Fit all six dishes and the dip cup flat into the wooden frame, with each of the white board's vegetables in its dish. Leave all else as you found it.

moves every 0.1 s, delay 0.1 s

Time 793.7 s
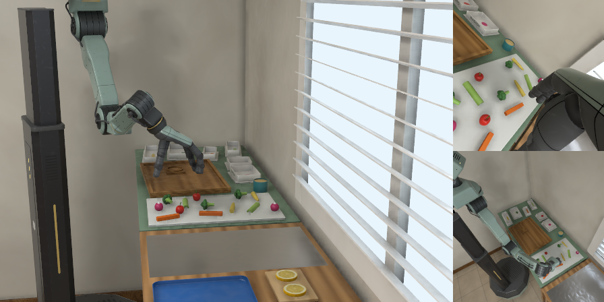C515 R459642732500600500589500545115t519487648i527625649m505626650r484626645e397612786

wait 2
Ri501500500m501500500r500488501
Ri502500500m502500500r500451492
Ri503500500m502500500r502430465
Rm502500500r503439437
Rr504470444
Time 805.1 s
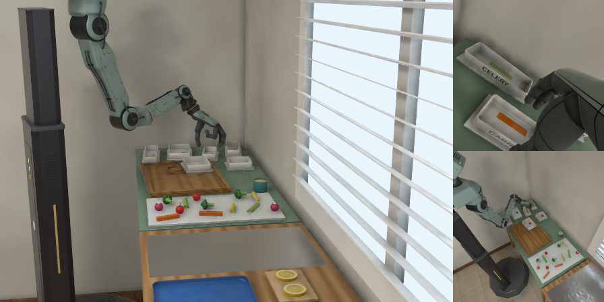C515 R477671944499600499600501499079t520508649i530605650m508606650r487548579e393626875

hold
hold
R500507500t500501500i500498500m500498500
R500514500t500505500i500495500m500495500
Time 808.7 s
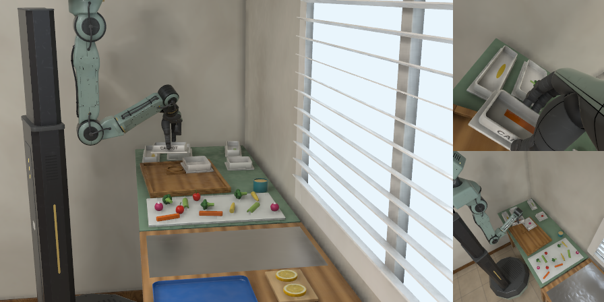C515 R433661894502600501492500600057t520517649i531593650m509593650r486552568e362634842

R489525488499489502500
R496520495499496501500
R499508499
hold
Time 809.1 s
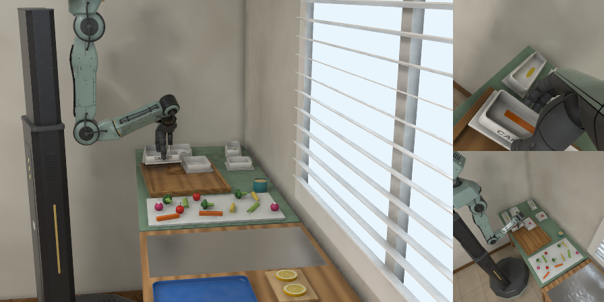C515 R429670889500600500477500597057t520517649i531593650m509593650r486552568e360634842

hold
R500500500
R501504500499500501500
R502507501
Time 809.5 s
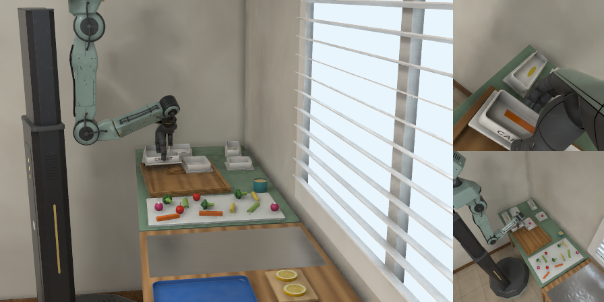C515 R429671889500600499477500597057t520517649i531593650m509593650r486552568e360634842

R501507501500500501500
R500505500
R500503501
R499503502
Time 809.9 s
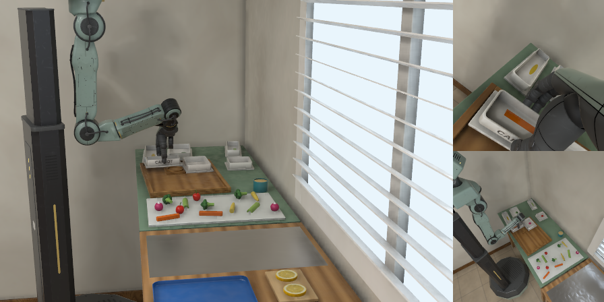C515 R429673889499600499477500597057t520517649i531593650m509593650r486552568e361634842

R499505502
R499506501
R498504500
R498503499
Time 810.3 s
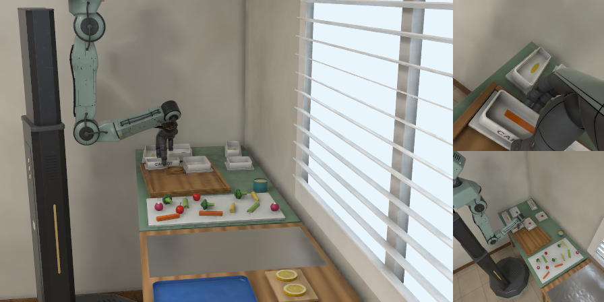C515 R429676890499600499477500597057t520517649i531593650m509593650r486552568e360634842

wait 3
Rt501512499i499494499m499494499
Rt500504500i500498500m500498500
R499500500t500499500i500501500m500501500
hold
Rt500499500i500501500m500501500
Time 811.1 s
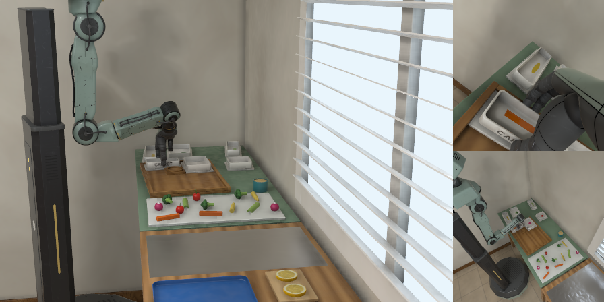C515 R429676890499600499477500597061t519515649i531594650m509595650r486552568e359634842

R500500500i500501500m500501500
R500497500t500497500i500503500m500503500
R500492500t500494500i500507500m500507500r500498503
R503483503500502500500t500492500i500510500m500509500r501497507
R508476507500505500500m500508500r501497508
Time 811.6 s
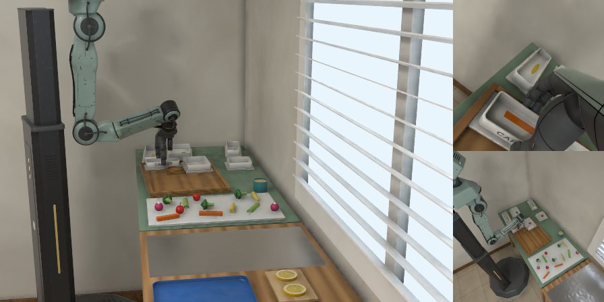C515 R429673890499600499477500597069t519511649i531599650m509599650r486551569e360634842

R520477519500512500500r500498508
R532482532500521500500
R540490540500526500500r500500503
R543497543500528500500r500500502
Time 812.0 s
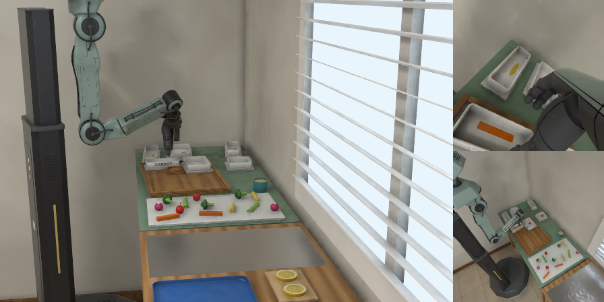C515 R439664900498600499501501600080t519506649i531605650m509605650r486548578e370634844

R543499544501529499500
R543499543501530498500
R543500543501529498500
R543500543501529498500
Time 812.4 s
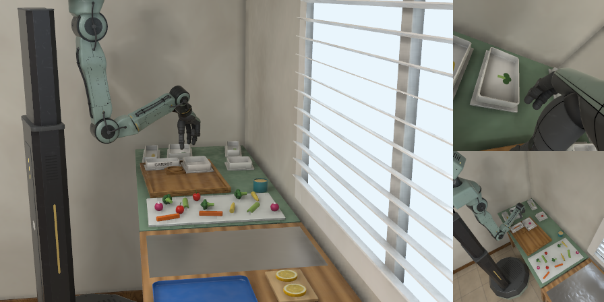C515 R458664920498600499544502590080t519506649i531605650m509606650r486548580e381633852

R544500544501529498500
R544500544500529498500
R543500544500529498500
R542500543500528498500
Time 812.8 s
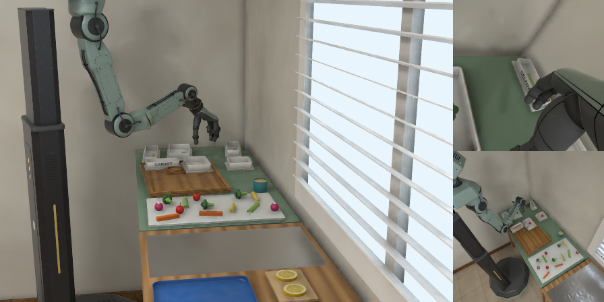C515 R477664939498600499579502562080t519506649i531605650m509606650r486548580e395628867

R538500538500526498500
R534500533501523498500
R530501529501520498500
R525504525500516499500
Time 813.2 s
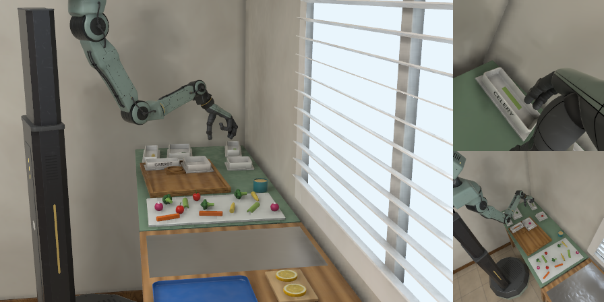C515 R493664956499600500596501528080t519506649i531605650m509606650r486548580e407617884

R521506521500514499500
R520507519500513499500
R516512515500510499500
R510518509500507499500
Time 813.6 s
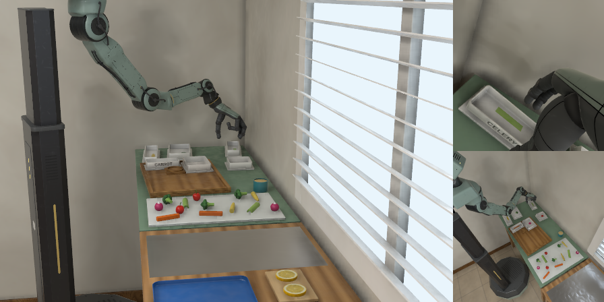C515 R502667966499600500600501507080t519506649i531605650m509606650r486548580e416606896

R505516504500504499500
hold
hold
hold
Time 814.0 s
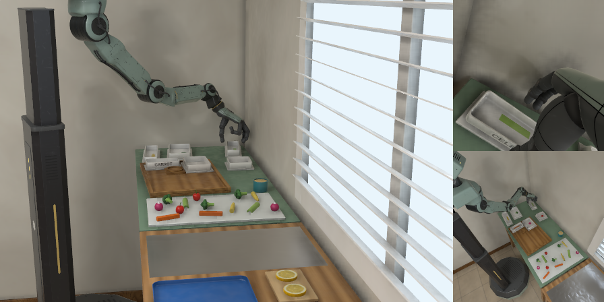C515 R505671968500600500600500502080t519506649i531605650m509606650r486548580e417603899

R499508500m500499500
R500515500t500503500i499496500m500496500
R500517500t500504500m500495500
R500515499t500504500i500495500m500495500
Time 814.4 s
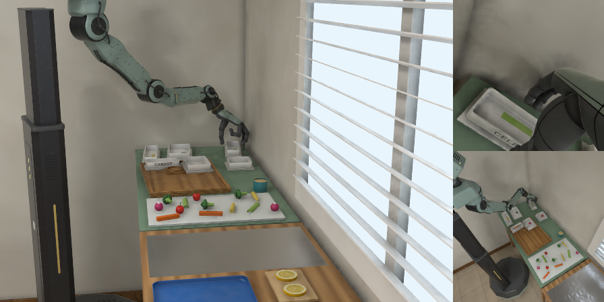C515 R504676968500600500600500503077t519507649i531603650m509603650r486548580e418602899

R499509499t500504500i500495500m500495500
R500502500500500500500t500504500i500495500m500495500
Rt500504500i500495500m500495500
Rt500504500i500495500m500495500
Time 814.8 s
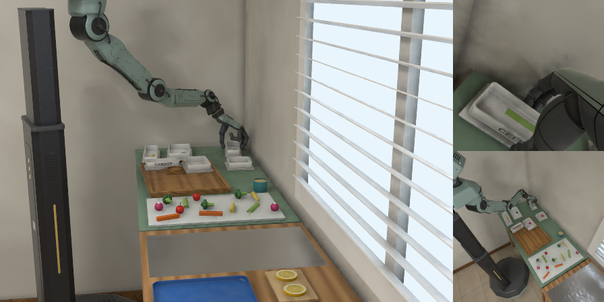C515 R504679968500600500600500503066t520512649i531598650m509597650r486548580e418601900

Rt500504500i500500499m499500500
Rt500504500i500501500m500501500
Rt500504500
Ri500496500m500496499r500500499
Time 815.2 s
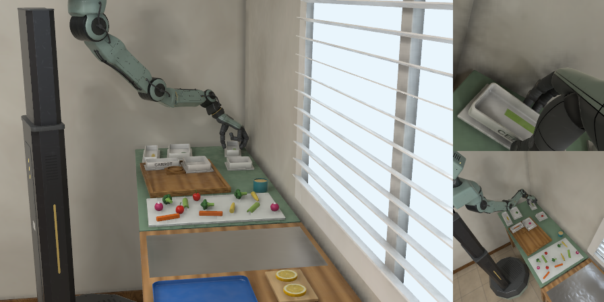C515 R504679968500600500600500503061t520517649i531597650m508597650r486548580e418601900

Rt500509499i500493500m500493499r500500497
Rt501514498i499491499m500491498r500500496
R500497500m500493499
R500484500t501516498i499491499m500491499r500500496
R500469500
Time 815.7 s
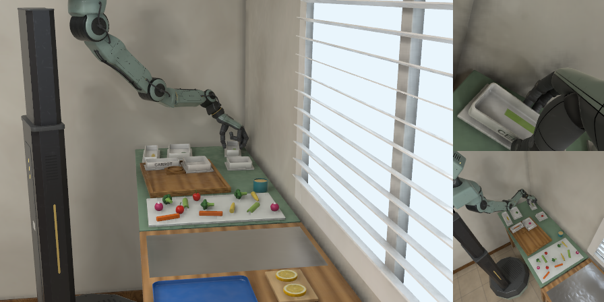C515 R504678967500600500600500503057t520518649i530594650m508594650r486548576e418602899

R500462500r500500497
R500466499r500501497
R500480500
R500494500r500501497
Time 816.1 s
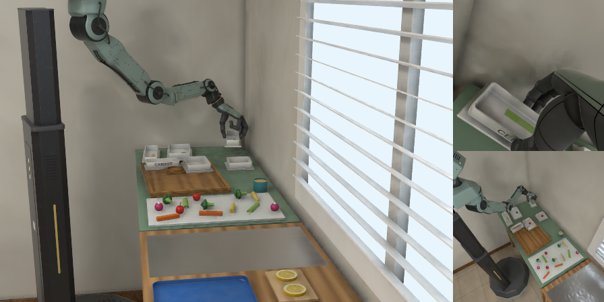C515 R504664968500600501600500503057t520517649i531593650m509593650r486549572e417604898

hold
Rm499492498r500501497
hold
B493500500
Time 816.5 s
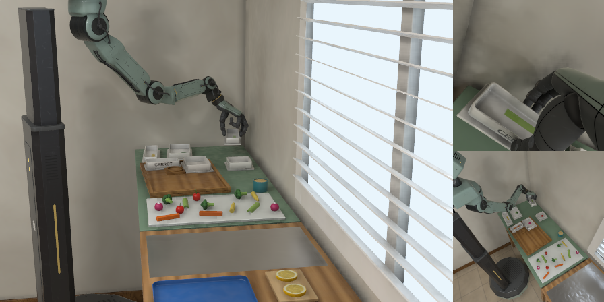C515 R504664968500600500600500503057t520517649i531593650m508593650r486550569e417604898

Ri500492499r500502499 B482500500
B470500500
B460500500
B452500500
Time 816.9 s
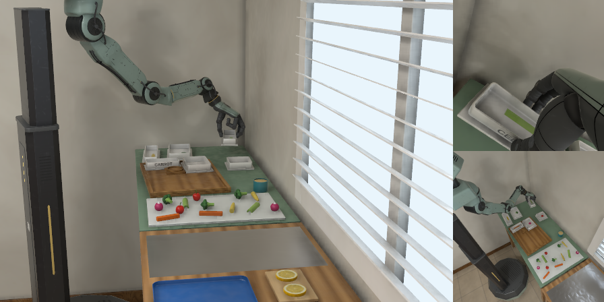C515 R496664964500600500600500503057t520517649i531593650m508593650r486552567e406604893

B448500500
B447500500
B449500500
B454500500
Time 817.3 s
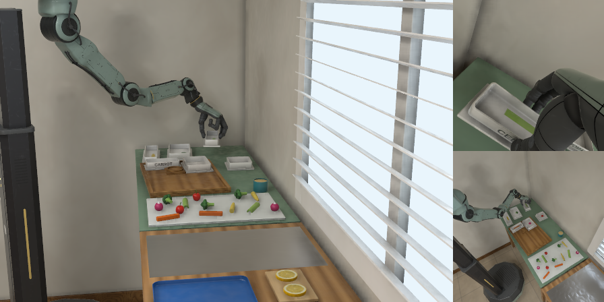C515 R475663953500600500600500503057t520517649i531593650m508593650r486552567e385604882

B462500500
B472500500
B484500500
hold
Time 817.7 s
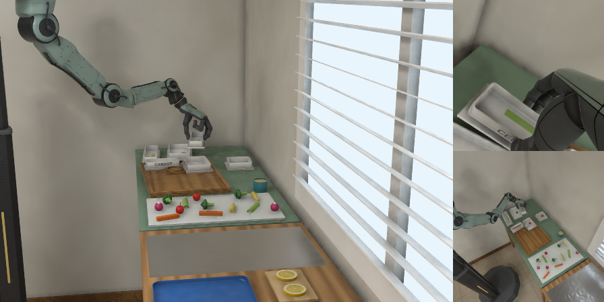C515 R461663946500600500600500503057t520517649i531593650m508593650r486552567e373604876

hold
hold
hold
hold
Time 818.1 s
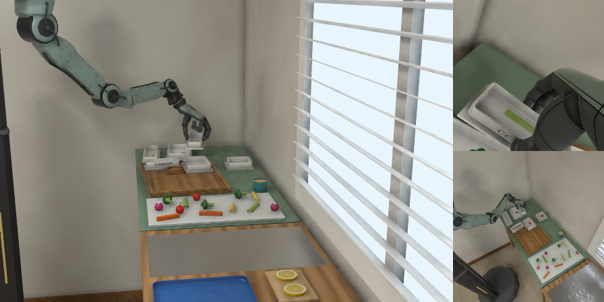C515 R462664946500600500600500503057t520517649i531593650m508593650r486552567e374604876

hold
hold
hold
R497492491
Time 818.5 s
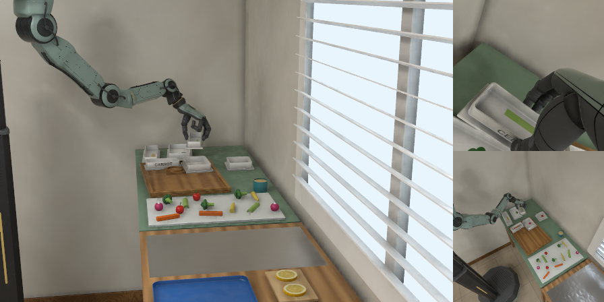C515 R461663946500600500600500503057t520517649i531593650m508593650r486552567e373604876

R492485480500499500500
R488489470500498500500
R486495463500497500500
R485499458500497500500t499516498i499492499m500492498
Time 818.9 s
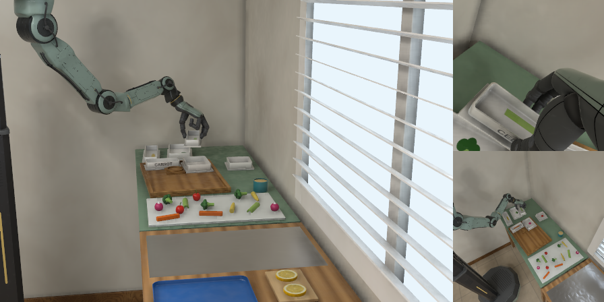C515 R457659936500600500600500505057t520517649i531593650m508593650r486552567e367614866

R483500454500497501500
R481500448499497501500
R479499445499496501500
R479499442500496500500
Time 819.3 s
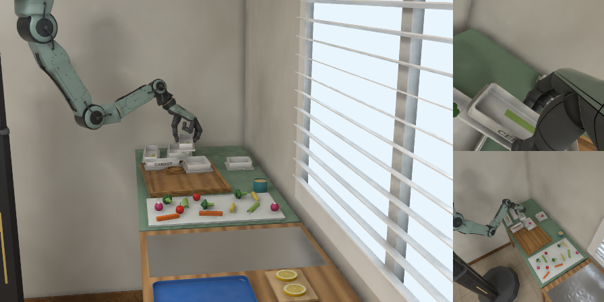C515 R450659914500600500600500510057t519517649i531593650m508594650r486552567e356626849

R479500441500496500500
R478500442499497501500
R478500442499497501500
R478500441499496501500
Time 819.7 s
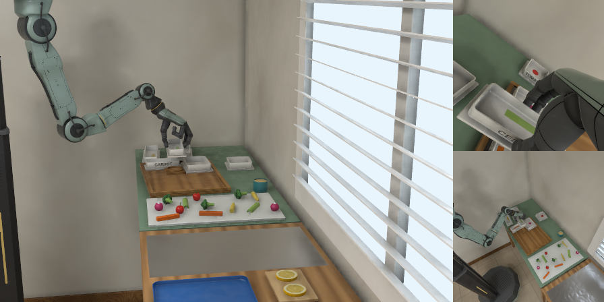C515 R440659888500600501599499516057t519517649i531593650m508594650r486552567e342632832

R479500441499496501500t502516498
R479501442500496500500
R480508447500497500500
R483516455499498501500
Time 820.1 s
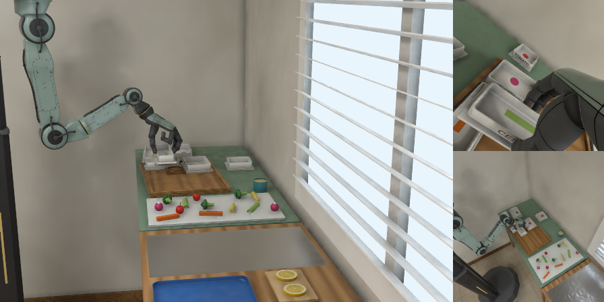C515 R431660863501600501598499522057t519517649i531593650m508593650r486552567e325634822

R490522473499498501500
R497524491
R501517499
R501506501
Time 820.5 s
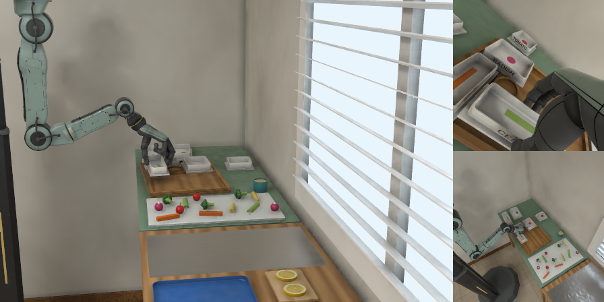C515 R428669853500600501597500524057t520517649i531593650m508593650r486552567e319634820

hold
hold
R499502500499500499500
R500505500
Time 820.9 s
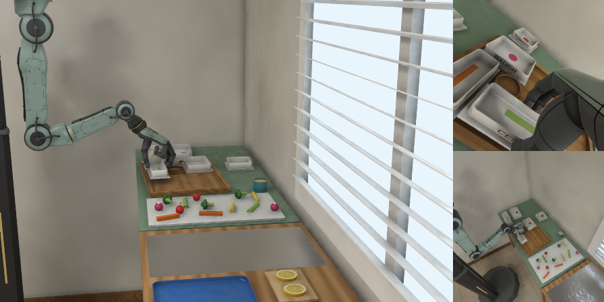C515 R428670853500600500597500524057t520517649i531593650m508593650r486552567e319634820

R500506500499500499500
R500505499
R498504499
R497503499
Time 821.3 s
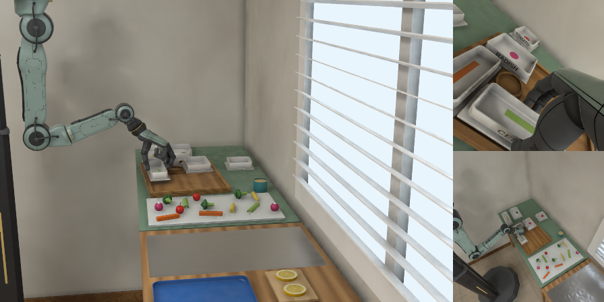C515 R428673853501600499597499524057t520517649i531593650m508593650r486552567e317634820

R498504500
R499505500
R499505500
R499504500
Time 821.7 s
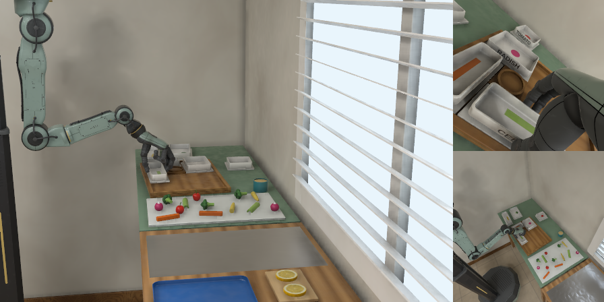C515 R427675853501600499597499524057t520517649i531593650m508593650r486552567e317634820

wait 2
Rt500512499i499494500m500493499
Rt500504500i500498500m500498500
Rt500499500i500501500m500501500
hold
Rt500499500
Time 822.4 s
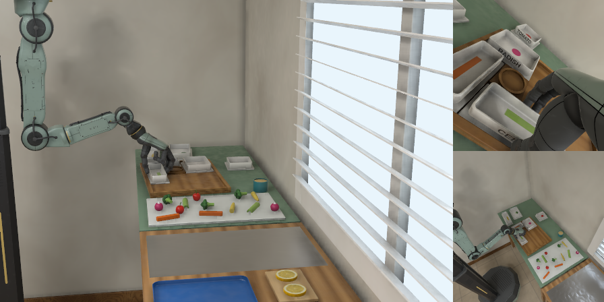C515 R427676853501600499597499524061t520516649i531596650m508596650r486552567e316634820

R500499500t500499500i500501500m500501500
R500496500t500497500i500503500m500503500
R500492501t500494500i500507500m500507500r500498503
R501482505500501500500t500491500i500509500m500509500r500497507
R502475513t500490500i500510500m500510500r500497508
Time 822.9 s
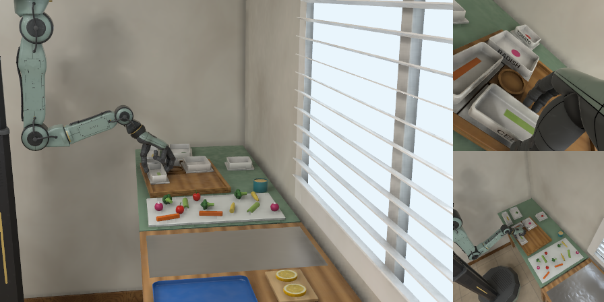C515 R427673853501600499597499524069t520512649i531600650m508600650r486551569e318634820

R505477531500501501500t500489500i500510500m500510500r500498508
R508484548500502501500t500489500i500510500m500510500r500500506
R510491559500502500500t500489500i500510500m500511500r500500504
R510496562501502500500t500489500i500511500m500511500
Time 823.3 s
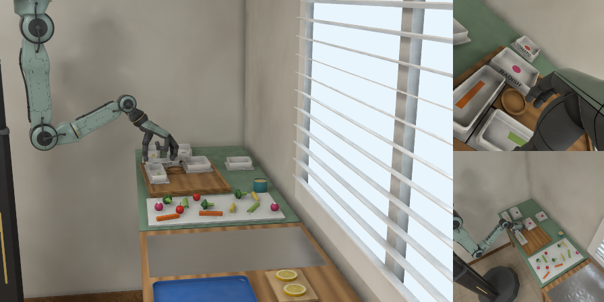C515 R430664869501600499598499521096t519499649i531613650m508613650r486548578e329634824

R510499561501503500500t500490498i500506500m500511499
R510499562501503500500i500504499
R509500562501502500500t500496499i500503499
R510500562501502500500i500506498
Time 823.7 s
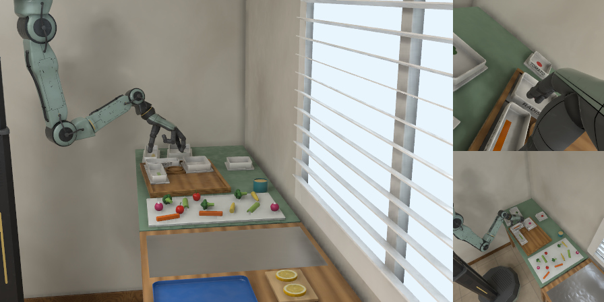C515 R434664897501600499599500517115t519488647i531619651m508625650r486548579e343632837

R510500561501503500500
R510499561501503500500
R510500560501502500500
R510501559501502500500
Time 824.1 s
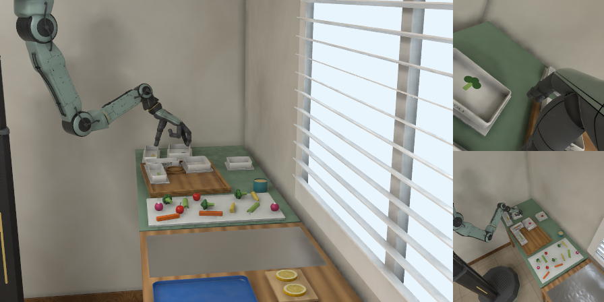C515 R437664925500600499599500512115t519487647i530622650m508626649r486548579e354624856

R509504554501502500500
R508507547501502499500
R506512536
R503518522
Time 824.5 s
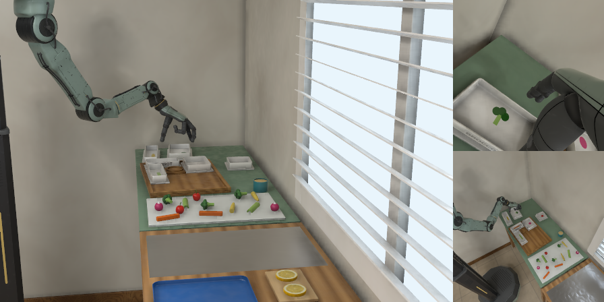C515 R441666948500600499600500509115t519487647i530622650m508626649r486548579e361613873

R502516509501500500500
R501508502
R501502499
hold
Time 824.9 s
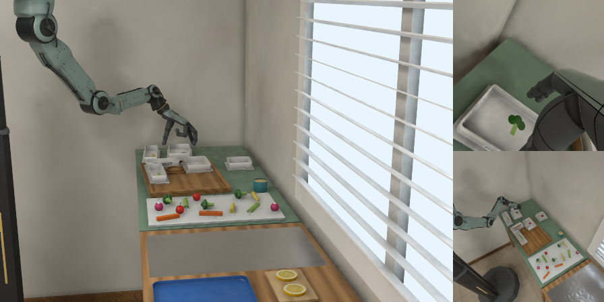C515 R441671953500600499600500509115t519487647i530622650m508626649r486548579e362611875

hold
hold
hold
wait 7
R500501500t500503501i500501500m500499501
